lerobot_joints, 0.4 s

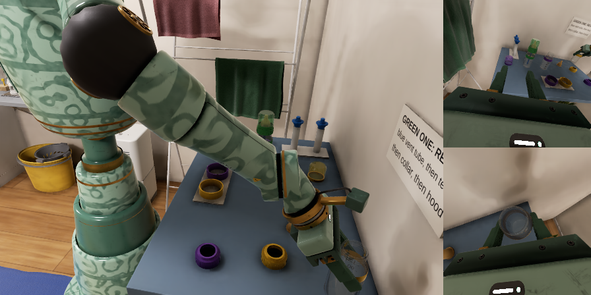R joints -10 76 -27 84 27 -36 -81, 360 -662 96, 48 -45 -75, -67 -74 1, 54. L joints -33 20 -16 121 96 -18 97, 306 100 172, 76 -63 -16, -64 -77 0, 40. Torso joints 455. Base. Camera 24 -865 502, 36 80 -48, 91 -41 2
{"right_j1.pos": -9.6, "right_j2.pos": 76.2, "right_j3.pos": -27.3, "right_j4.pos": 83.7, "right_j5.pos": 27.1, "right_j6.pos": -36.2, "right_j7.pos": -80.6, "right_grip.pos": 49, "left_j1.pos": -32.5, "left_j2.pos": 20.0, "left_j3.pos": -16.1, "left_j4.pos": 120.9, "left_j5.pos": 96.0, "left_j6.pos": -17.8, "left_j7.pos": 96.7, "left_grip.pos": 36, "t1.pos": 454.5, "forward.pos": 0.0, "left.pos": 0.0, "turn_left.pos": 0.0}

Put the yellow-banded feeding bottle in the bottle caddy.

{"right_j1.pos": -24.3, "right_j2.pos": 88.0, "right_j3.pos": -24.2, "right_j4.pos": 106.3, "right_j5.pos": 16.7, "right_j6.pos": -46.7, "right_j7.pos": -56.0, "right_grip.pos": 42, "left_j1.pos": -32.6, "left_j2.pos": 20.0, "left_j3.pos": -16.1, "left_j4.pos": 121.0, "left_j5.pos": 95.9, "left_j6.pos": -17.8, "left_j7.pos": 96.7, "left_grip.pos": 36, "t1.pos": 454.6, "forward.pos": 0.1, "left.pos": 0.1, "turn_left.pos": 0.0}
